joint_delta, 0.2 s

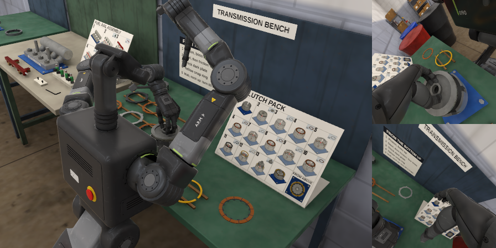R joints 138 6 -78 74 -88 104 -110, 435 48 1272, -1 0 -100, 100 0 -1, 96, tips 15 -12 123, 21 106 124, 4 106 125, -13 107 122, -28 104 102. L joints 100 55 -81 124 117 -66 -29, 333 103 993, -1 -1 -100, 12 99 -1, 30, tips 15 -23 124, 24 -67 125, 6 -69 125, -10 -43 56, -22 -42 51. Torso joints 237. Base. Camera -355 -711 1713, 59 60 -55, 72 -69 2

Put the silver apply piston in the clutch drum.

L505499487503500508494485t501483496i499507498m501509497r500500500l501501500 B500500500
